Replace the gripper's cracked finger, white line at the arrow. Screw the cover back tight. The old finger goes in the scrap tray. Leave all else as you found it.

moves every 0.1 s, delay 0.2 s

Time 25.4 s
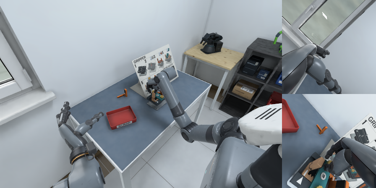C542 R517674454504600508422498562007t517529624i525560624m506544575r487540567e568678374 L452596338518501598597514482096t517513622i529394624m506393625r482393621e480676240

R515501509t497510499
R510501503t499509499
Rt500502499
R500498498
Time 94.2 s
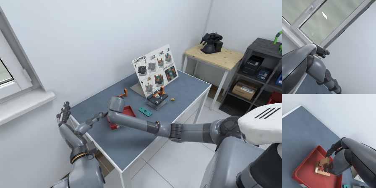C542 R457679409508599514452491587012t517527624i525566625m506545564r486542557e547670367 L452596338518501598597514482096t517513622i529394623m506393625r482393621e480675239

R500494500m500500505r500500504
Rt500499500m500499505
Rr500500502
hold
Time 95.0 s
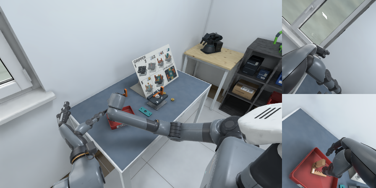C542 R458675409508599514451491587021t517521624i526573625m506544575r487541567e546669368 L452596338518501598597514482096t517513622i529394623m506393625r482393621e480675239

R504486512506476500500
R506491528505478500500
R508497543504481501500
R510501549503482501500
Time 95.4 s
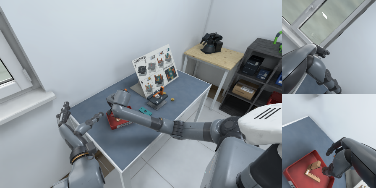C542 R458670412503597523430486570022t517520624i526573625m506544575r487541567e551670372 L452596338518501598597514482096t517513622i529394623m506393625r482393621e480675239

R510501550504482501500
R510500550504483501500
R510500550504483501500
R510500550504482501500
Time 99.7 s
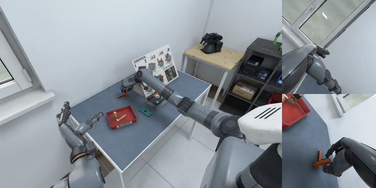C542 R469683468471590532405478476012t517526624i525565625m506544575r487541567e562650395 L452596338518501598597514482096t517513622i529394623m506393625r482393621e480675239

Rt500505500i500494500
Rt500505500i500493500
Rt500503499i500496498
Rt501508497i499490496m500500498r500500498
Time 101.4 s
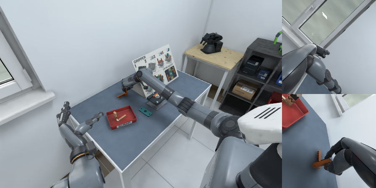C542 R469680468473590534404478480001t516533623i524557625m506544565r487541558e564652394 L452596338518501598597514482096t517513622i529394623m506393625r482393621e480675239

R507478483500527500500
R508485486500528500500
R509489487500528500500
R510490487500527500500
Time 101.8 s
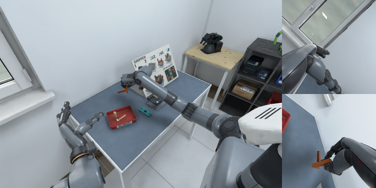C542 R472668461486590541403478515001t516533623i524556625m506545564r487542557e570660392 L452596338518501598597514482096t517513622i529394623m506393625r482393621e480675239

R511489487500528500500
R511490486500528499500
R510490486500527499500
R510490487500527499500
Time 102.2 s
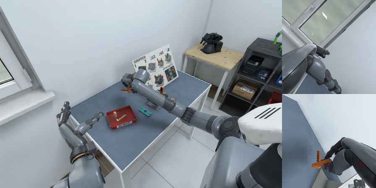C542 R477663456503590543418478552002t515533623i524556625m506545564r486542557e567664388 L452596338518501598597514482096t517513622i529394623m506393625r482393621e480675239

R511490488499528499500t505516495
R512490488499528499500
R513492490500528499500
R514494491500528499500
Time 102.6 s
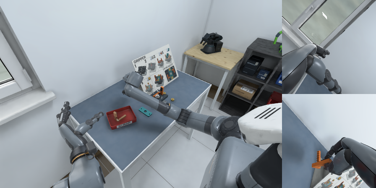C542 R482658450520590538445478581002t516533623i524556625m506545564r486542557e560663385 L452596338518501598597514482096t517513622i529394623m506393625r482393621e480675239

R516495493499528499500
R517497495499527499500
R518497496499527499500
R519497497499528499500e474491484
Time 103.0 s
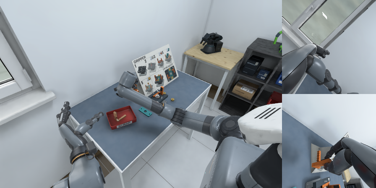C542 R489655446533590526483478596002t516532623i524556625m506545564r486542557e552659383 L452596338518501598597514482096t517513622i529394623m506393625r482393621e480675239

R520498498499528499500e465493471
R520501497499527499500e465489469
R520501496499527499500e469483474
R521500496499527498500e473477479
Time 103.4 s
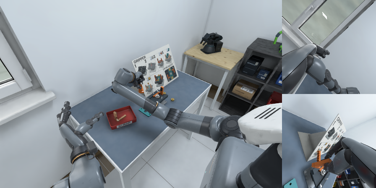C542 R498653444541591510524479595002t516532623i524556625m506545564r486542557e541655377 L453596338518501598597514482096t517513622i529394623m506393625r482393621e480675239

R520500497499526498500e477472485
R519500497499526498500e481467490
R517501496499524499500e485467494
R515502497499521499500e490468497
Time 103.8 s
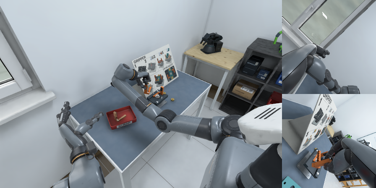C542 R507652443541591493560479577002t516532623i524556625m506545564r486542557e529646368 L452596338518501598597514482096t517513622i529394623m506393625r482393621e480675239

R515504498499520499500e494469501
R516507500499519499500e498472507
R515511501499516499500e501478508
R509514501500509499500e501491505
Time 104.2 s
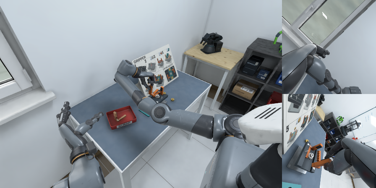C542 R515652442536591479583479552002t516532623i524556625m506545564r486542557e525632367 L452596338518501598597514482096t517513622i529394623m506393625r482393621e480675239

R503514500500503500500
R501510499
R500506499500500500500
R500502500
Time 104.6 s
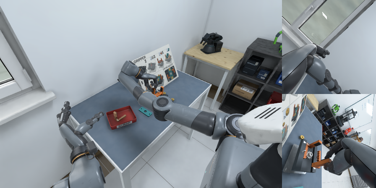C542 R519658442533590473590479538002t516532623i524556625m506545564r486542557e525627369 L453596338518501598597514482096t517513622i529394623m506393625r482393621e480675239

hold
hold
R500501500500499500500
R500503501
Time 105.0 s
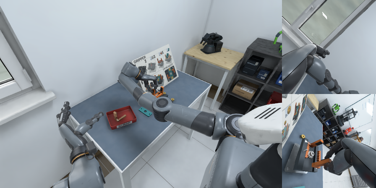C542 R519659442533590473590479538002t516532623i524556625m506545564r486542557e525628369 L452596338518501598597514482096t517513622i529394623m506393625r482393621e480675239

R500504501501498499500
R501506501
R501507500
R501506500
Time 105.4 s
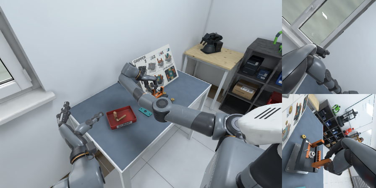C542 R519660442534590474589478540002t516532623i524556625m506545564r486542557e525628368 L452596338518501598597514482096t517513622i529394623m506393625r482393621e480675239

R500504500
R500502500
hold
hold
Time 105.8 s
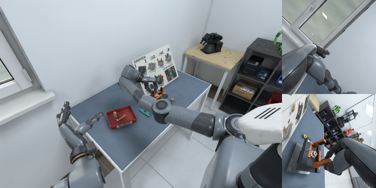C542 R519663442534590475589477540002t516532623i524556625m506545564r486542557e525630368 L452596338518501598597514482096t517513622i529394623m506393625r482393621e480675239

R500500500
R500502500
R500503500
R500504500t506516495
R500505500
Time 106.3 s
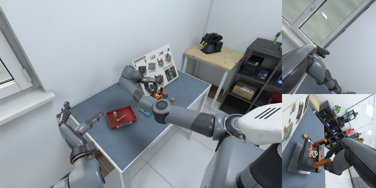C542 R519664442534590475589477540002t516532623i524556625m506545564r486542557e525630368 L452596338518501598597514482096t517513622i529394624m506393625r482393621e480675239

R500506500
R500506500
R501505500
R501505500t503516495i499485494
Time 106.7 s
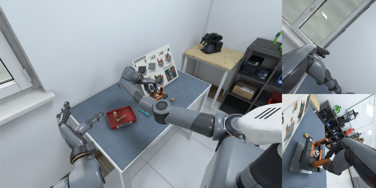C542 R519666442534590475589477540002t518532623i524556625m506545564r486542557e525631368 L452596338518501598597514482096t517513622i529394623m506393625r482393621e480675239

R501503500
hold
R500500500
hold
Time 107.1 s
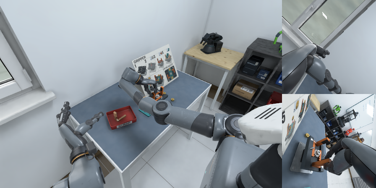C542 R519667442534590475589477540002t517532623i524557625m506545564r486542557e525632368 L452596338518501598597514482096t517513622i529394623m506393625r482393621e480675239

R500500500
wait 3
Rt502510497i499490496
Rt501502500i500498500
Rt500499500i500501500
Rt500498500i500501500
R501499500t500498500i500502500
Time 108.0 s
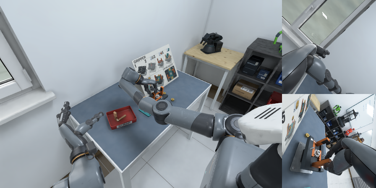C542 R519667442534590475589478540003t516532623i524557625m506545564r486542557e525632368 L452596338518501598597514482096t517513622i529394624m506393625r482393621e480675239

R501496500t500498500i500502500
R500491500t501493500i501510500m500499503r500499503
R500486499t501494500i501508500m500499507r500499505
R500486499t501497500m500498507r500499505
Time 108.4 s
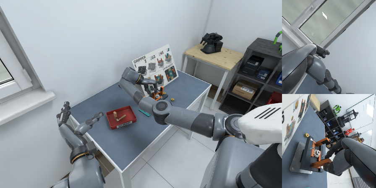C542 R519667443534590474589478540006t516529624i525559625m506545564r486542557e525632368 L452596338518501598597514482096t517513622i529394623m506393625r482393621e480675239

R500490500m500500506r500499506
R500495501t500501500m500500505r500499505
R500498500
Rr500500502
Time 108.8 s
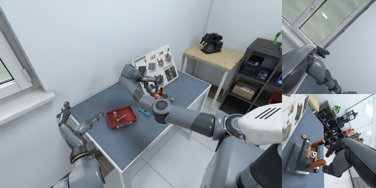C542 R519661442534590475589477540014t517524624i525567625m506543571r487541563e525630368 L452596338518501598597514482096t517513622i529394623m506393625r482393621e480675239

hold
Rt499498500i500502500
R501498501t500493500i501508500
R501496501500499500500t500487500i501513500
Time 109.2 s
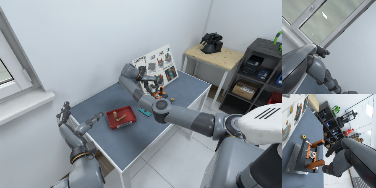C542 R519661442534590475589477540014t517525624i525567625m506543574r487540566e525629368 L452596338518501598597514482096t517513622i529394623m506393625r482393621e480675239

R499494501500496500500t500483500i502516500
R498492502500492500500t500482500i502517500
R496490504499483500500t500481500i502518500
R495490506499474500500t500482499i502518499
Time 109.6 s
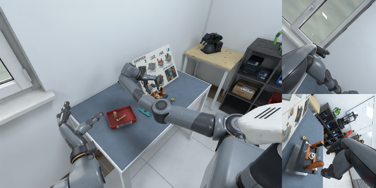C542 R519659443535590476587477544035t517511624i527582626m506543574r487540566e524629367 L452596338518501598597514482096t517513622i529394623m506393625r482393621e480675239

R494489506499471499500t500485498i501514498e492518472
R494488506499471499500e498525476
R494489507499470500500e500526480
R495489508500470500500e501523483
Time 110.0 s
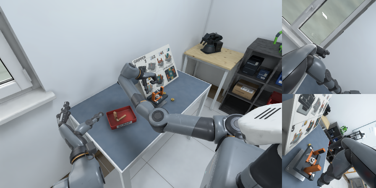C542 R517654446543590489565478573067t517490623i529604624m506543574r487540566e521633357 L452596338518501598597514482096t517513622i529394623m506393625r482393621e480675239

R495488507500471500500e504523487
R495488506499471500500e506522492
R497490504499471500500e508523493
R500492502499471499500e509522494
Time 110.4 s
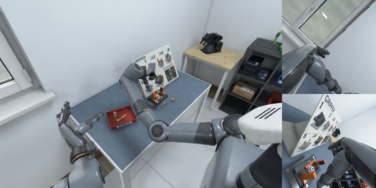C542 R514649450544590508526479594069t517487622i529603625m506543574r487540566e522643350 L452596338518501598597514482096t517513622i529394623m506393625r482393621e480675239

R503495498498471499500e510523495
R504497494498472499500e512524497
R506499490497473499500e512521498
R510499486496474499500e511518499
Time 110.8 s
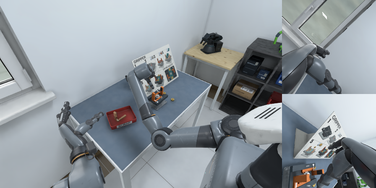C542 R514646450538589524483481597069t517487622i529603625m506543574r487540566e525653348 L452596338518501598597514482096t517513622i529394623m506393625r482393621e480675239

R517499474494478499500e513519499
R522500465492483499500e515520500
R517502473493488499500e512515502
R509504487496493500500e507509503
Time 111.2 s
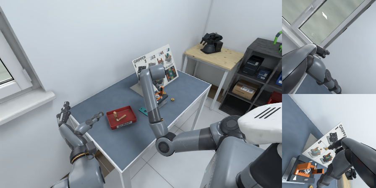C542 R519645441530590531449487585069t517487622i529603625m506543574r487540566e531663347 L452596338518501598597514482096t517513622i529394623m506393625r482393621e480675239

R503504496497497500500e503503502
hold
R501500500
hold
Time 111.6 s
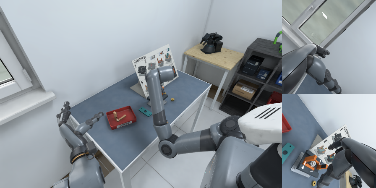C542 R522647436527592530441492580069t517487622i529603625m506543574r487540566e535667347 L452596338518501598597514482096t517513622i529394623m506393625r482393621e480675239

hold
hold
B500500505
B500500518
R499500499 B500500534
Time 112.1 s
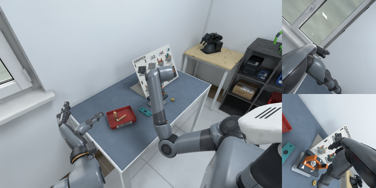C542 R522647436527592529441492580069t517487622i529603625m506543574r487540566e535667347 L452596338518501598597514482096t517513622i529394623m506393625r482393621e480675239

L499500498 B500500540
R498499498 B500500530
hold
R503501503
